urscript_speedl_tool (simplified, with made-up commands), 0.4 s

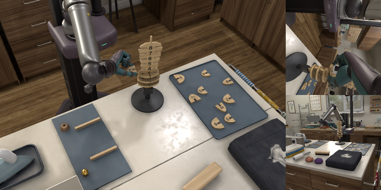R -30 859 886, 79 57 22, -26 -2 97, 23, tips 14 21 124, 15 74 125, 6 44 67, -10 42 60, -21 41 54. Base. Camera 1950, 1 75 66, 100 -1 0

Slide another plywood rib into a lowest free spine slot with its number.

speedl(in_tool([-0.002, 0.001, 0.002, 0.00, 0.00, 0.00]), a=5)
rq_move(233)
set_thumb([0.000, 0.000, 0.000])
set_index([0.000, 0.000, 0.000])
set_middle([0.000, 0.000, 0.000])
set_ring([0.000, 0.000, 0.000])
set_little([0.000, 0.000, 0.000])
set_base([0.000, 0.000, 0.000])
